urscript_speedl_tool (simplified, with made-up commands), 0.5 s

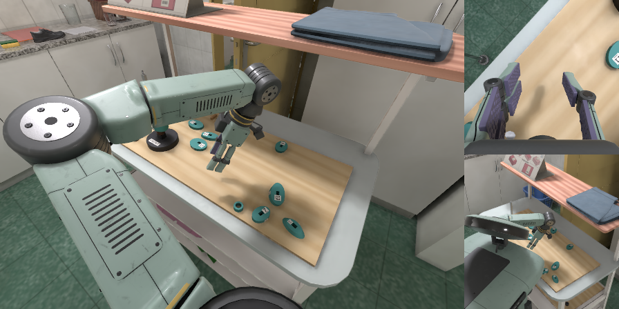R -48 422 429, -45 89 -2, -11 -3 99, 56. Base. Head 13 44. Camera 538, 0 69 72, 100 0 0

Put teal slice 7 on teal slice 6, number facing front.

speedl(in_tool([-0.145, -0.179, -0.026, 0.29, -0.02, -0.54]), a=5)
rq_move(135)
set_base([0.000, 0.000, 0.000])
set_head([0.00, 0.00])
